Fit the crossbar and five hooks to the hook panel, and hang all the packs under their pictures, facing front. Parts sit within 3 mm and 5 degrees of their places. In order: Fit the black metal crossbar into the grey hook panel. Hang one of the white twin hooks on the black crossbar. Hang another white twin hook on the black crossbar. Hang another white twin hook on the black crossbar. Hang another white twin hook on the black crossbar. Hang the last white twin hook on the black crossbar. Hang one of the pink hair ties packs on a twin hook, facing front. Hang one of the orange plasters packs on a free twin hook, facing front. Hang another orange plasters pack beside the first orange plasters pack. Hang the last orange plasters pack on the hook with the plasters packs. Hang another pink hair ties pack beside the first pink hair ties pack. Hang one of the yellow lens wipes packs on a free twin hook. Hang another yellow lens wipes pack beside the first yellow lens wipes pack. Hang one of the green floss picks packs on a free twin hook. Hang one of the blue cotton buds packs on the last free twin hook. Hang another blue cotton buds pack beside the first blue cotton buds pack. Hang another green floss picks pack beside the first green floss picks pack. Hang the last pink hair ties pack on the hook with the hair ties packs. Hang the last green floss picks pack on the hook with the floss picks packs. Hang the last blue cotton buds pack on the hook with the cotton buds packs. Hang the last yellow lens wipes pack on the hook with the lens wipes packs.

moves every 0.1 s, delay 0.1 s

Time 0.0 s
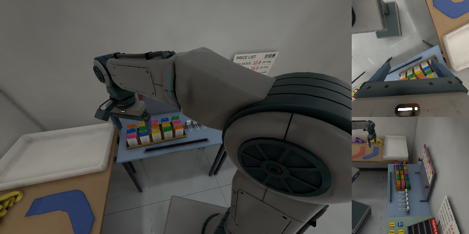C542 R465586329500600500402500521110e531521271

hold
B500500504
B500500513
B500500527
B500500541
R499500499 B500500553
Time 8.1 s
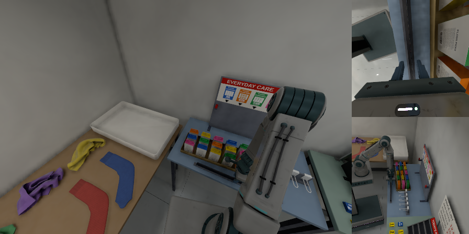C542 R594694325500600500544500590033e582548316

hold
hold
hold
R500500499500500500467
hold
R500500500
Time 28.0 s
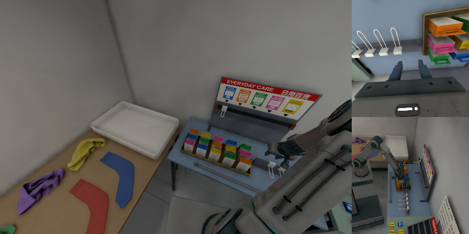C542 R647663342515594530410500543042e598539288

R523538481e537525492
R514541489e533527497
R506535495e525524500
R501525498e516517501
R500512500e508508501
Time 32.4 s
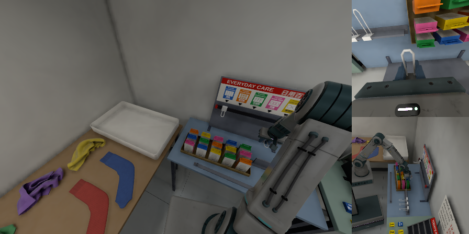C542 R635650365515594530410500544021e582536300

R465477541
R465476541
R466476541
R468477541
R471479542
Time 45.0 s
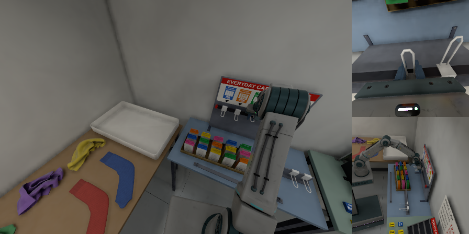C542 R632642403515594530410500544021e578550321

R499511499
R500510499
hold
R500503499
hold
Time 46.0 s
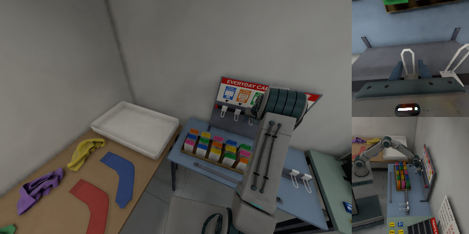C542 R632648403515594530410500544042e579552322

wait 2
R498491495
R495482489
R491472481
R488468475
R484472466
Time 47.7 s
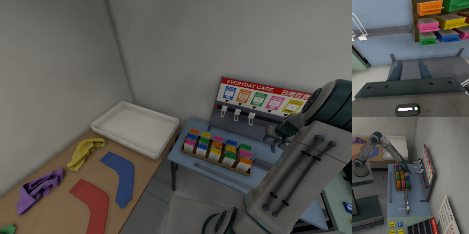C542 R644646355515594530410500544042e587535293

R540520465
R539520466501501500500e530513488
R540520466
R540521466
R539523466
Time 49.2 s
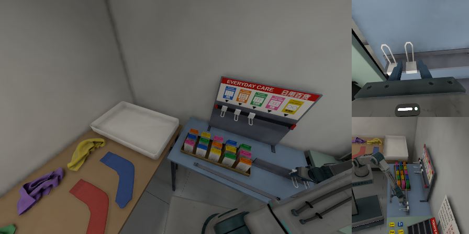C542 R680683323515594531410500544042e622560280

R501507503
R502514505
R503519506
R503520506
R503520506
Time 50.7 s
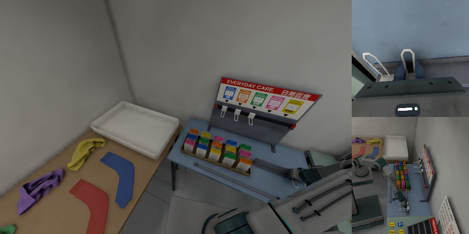C542 R683697328515594531410500544021e629572283

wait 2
R500491500
R500480500
R500467500
R500460500
R499456502
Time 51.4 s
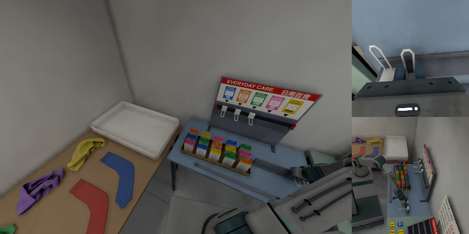C542 R683688328515594531410500544021e624563283

R497456505
R493456510
R490457515
R485460522
R481464528
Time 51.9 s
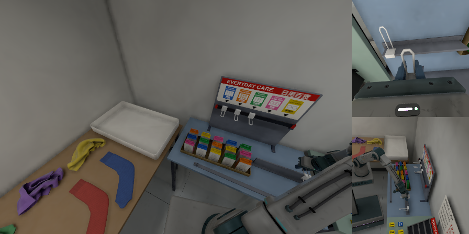C542 R680667332515594531410500544021e614552285

R477468533
R474471537500499501500
R473474538
R473474538
R473474538
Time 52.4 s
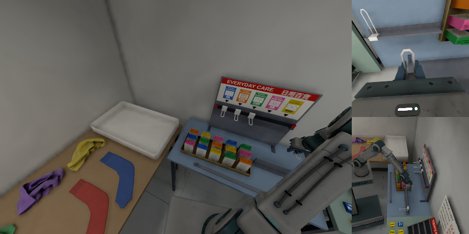C542 R667650351514594531410499544021e598542294

R472474539499500500500
R473475539
R474474539
R476475539
R480478541
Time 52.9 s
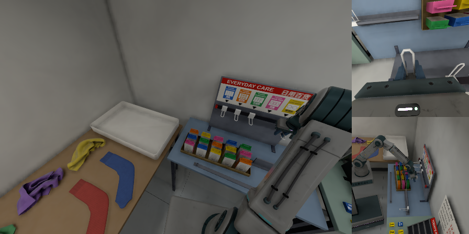C542 R653636371514594530410500544021e586539302

R490485542e492511523
R500491541
R506496532
R507499521
R504499510
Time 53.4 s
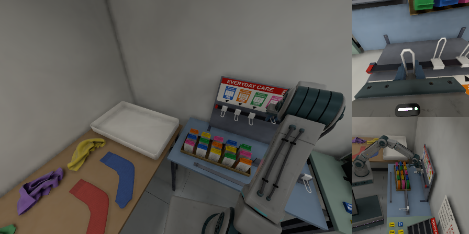C542 R650630389514595529410500544021e585545311

hold
hold
hold
R501507500
R502514502
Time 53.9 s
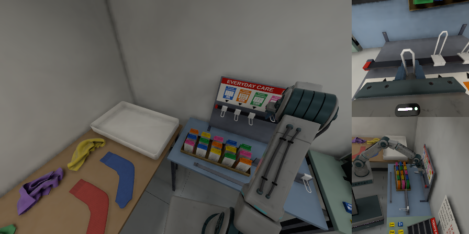C542 R651630392514594530410500544021e586547313

R502519502
R502518503
R501516502
R501514502
R501512502
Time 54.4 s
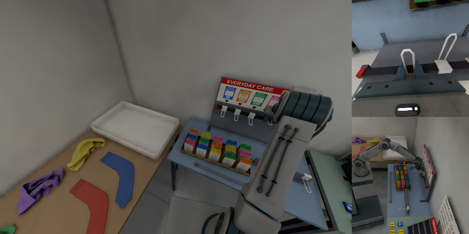C542 R652638393514594530410500544021e588551315

R500512501
R500512500
R500512499
R500511499
R499510499
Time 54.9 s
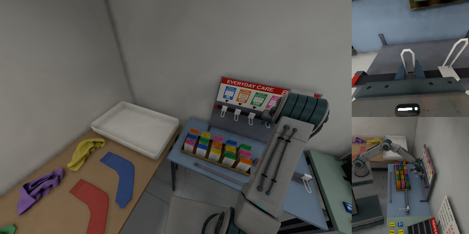C542 R652645393514594530410500544021e590553317

R499506499
hold
R500500499
hold
R500500499500500500521
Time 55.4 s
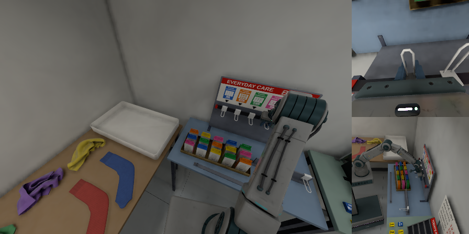C542 R652648393514594530410500544021e590554317

hold
hold
hold
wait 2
R498492496
R495483490
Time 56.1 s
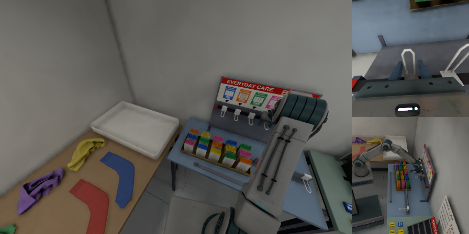C542 R652648393514594530410500544042e590554317

R492473483
R489469477
R485472468
R482480460
R485492454500500500500
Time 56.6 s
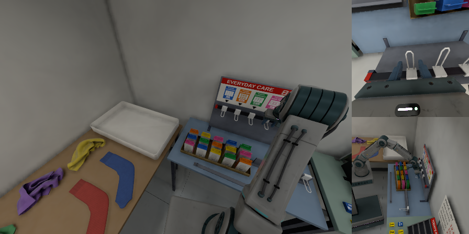C542 R647636383515594530410500544042e584542308

R493503452
R509513455
R525518460
R534522464
R537522465
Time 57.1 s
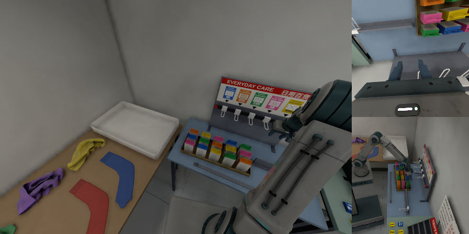C542 R650639358515594530410500544042e587535294

R537521466
R537521466
R537522466
R537522466
R537521467
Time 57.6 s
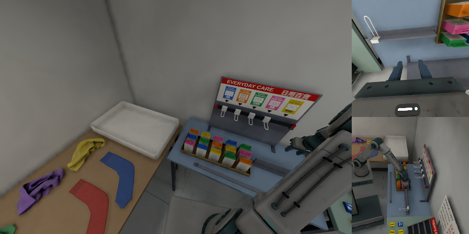C542 R667649342514594530410500544042e599540289

R536522467
R536523466
R535524468
R531529472501501499500
R525535477
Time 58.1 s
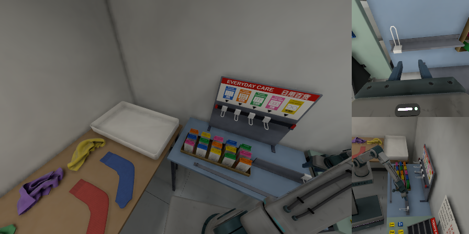C542 R686661325514594530410500544042e614550281

R517539484e523528495
R510539490500500500500
R504532496
R501523498
R500511500
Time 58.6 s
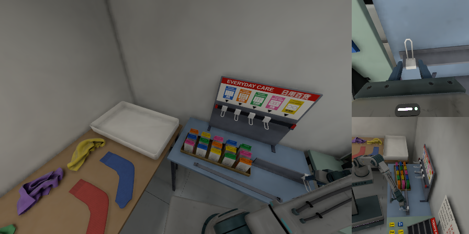C542 R694681317515594531410500544042e626565278

hold
hold
R499500500
R500501500
R501506502
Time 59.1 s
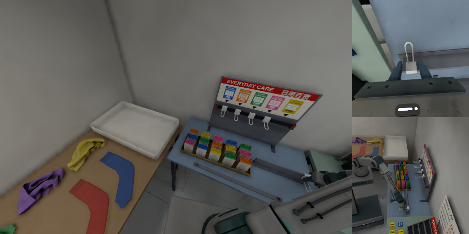C542 R694683317515594531410500544042e627565278

R502513504
R502519506500499500500
R502520507
R502520507
R502519506
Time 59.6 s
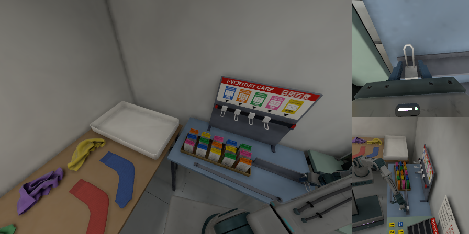C542 R695691320515594531410500543042e630573280

R502517505
R502513503
R501508502
hold
hold
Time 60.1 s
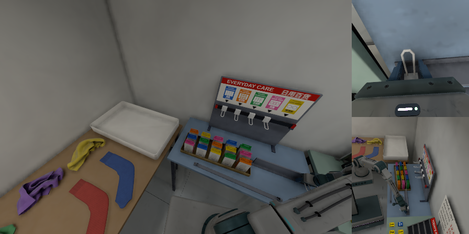C542 R696697321515594531410500543042e632578281

R499499500500500500460
R500499500500500500460
R500500500500500500473
hold
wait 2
R500490500
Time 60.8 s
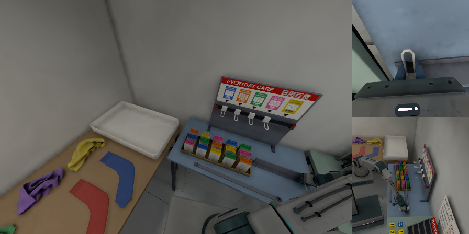C542 R696697321515594531410500543021e632578281

R500478500
R500465500
R500458501
R499454503
R497453506
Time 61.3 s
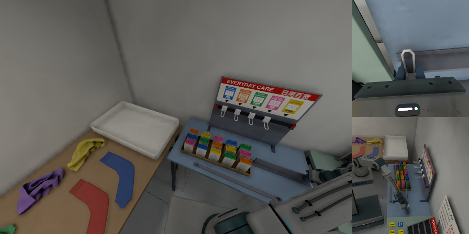C542 R696685321515594531410500543021e628569281

R493454512
R489455518
R484459525
R481462531499500500500
R477467538
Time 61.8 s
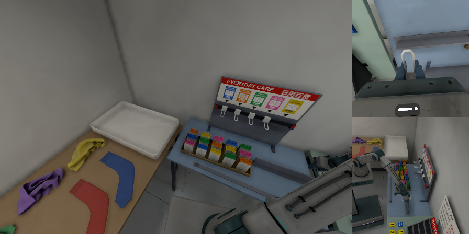C542 R690659330515594531410500543021e614552286

R476469540
R475471541
R475471541
R475471541500500501500
R475471541
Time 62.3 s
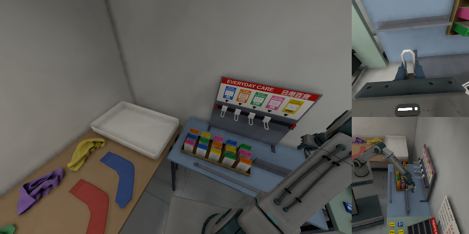C542 R679645349515594530410500544021e604547294

R477471542
R480474544
R490481545
R500489543
R506495534500500500500
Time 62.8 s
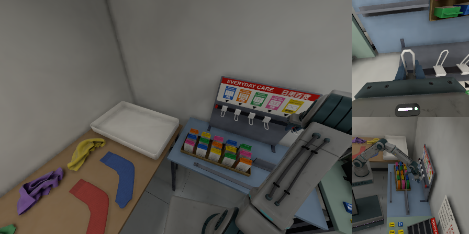C542 R669631372514594530410500544021e596546303

R507498523
R505499510
R502500503
hold
hold
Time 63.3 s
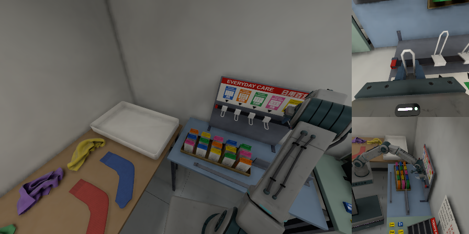C542 R671630382514594530410500544021e598553310

R500507501
R501514502
R501518502
R501518502501500499500
R501516502
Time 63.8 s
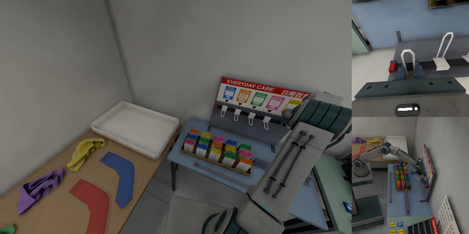C542 R672637383515594530410500544021e600555311

R501514502e501506506
R501512502
R500512501
R500511500
R500512499
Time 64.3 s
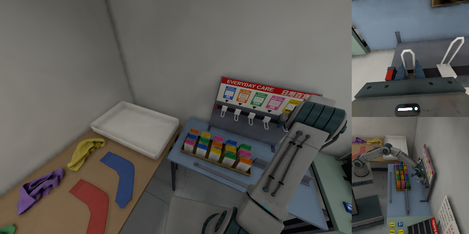C542 R672644384515594531410500544021e600558313

R499511499
R499510499
R499506499
hold
hold
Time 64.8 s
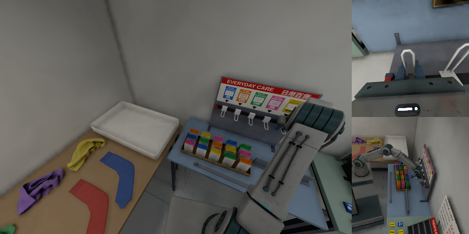C542 R672648384515594531410500544021e601559313

hold
R500500499500500500521
hold
hold
R500499500
hold
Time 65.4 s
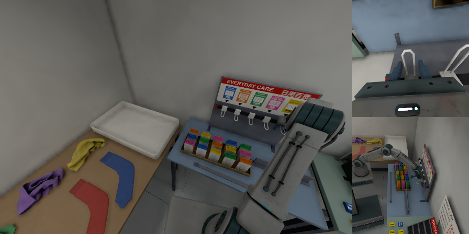C542 R672648383515594531410500544042e601559313

hold
hold
R497491495
R495482489
R491471481
R488468474
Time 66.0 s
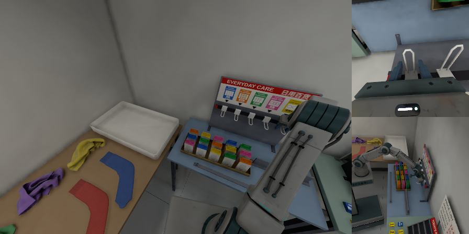C542 R671643380515594531410500544042e600556311

R484472465
R479482458499500501537
R470496458496500502500
R462508465493500503500
R454519480489499505500
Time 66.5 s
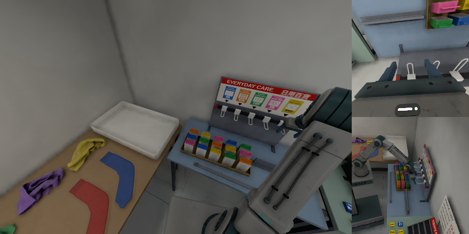C542 R656635360513596527410500544079e588537297

R450526493486499507500
R447529501484499508500
R447529503484499507500
R448528502484499507500
R451529501485499507500
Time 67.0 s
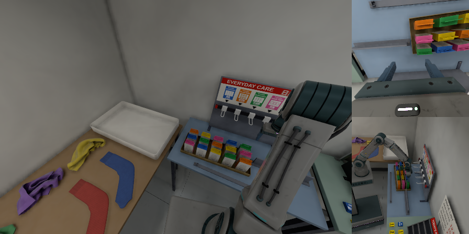C542 R630649359501600501409500542079e579539307

R461534501488500506500
R473538501492500504500
R487534500496500502500
R495524500498500501500
R499512500
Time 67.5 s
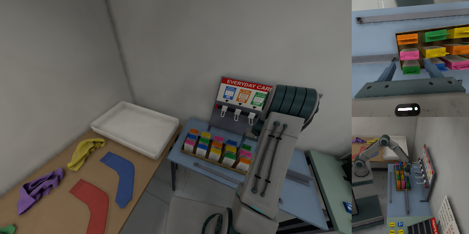C542 R617664359495599487409500542079e578547317

hold
hold
hold
hold
R501508498
R501516496
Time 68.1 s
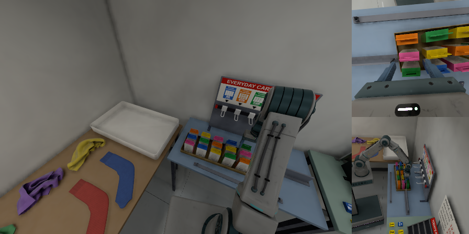C542 R617667359494599487409500542079e579549319

R500521496
R500522497
R500522498
R499520498
R499517498
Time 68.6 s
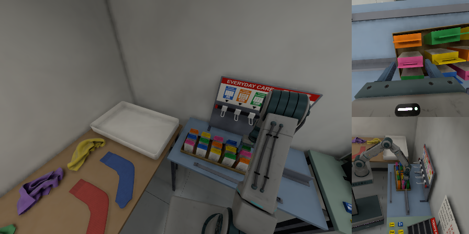C542 R617678357494599487409500542079e582554322

R499514498
R500508499
R500503500
hold
R500500500500501500483
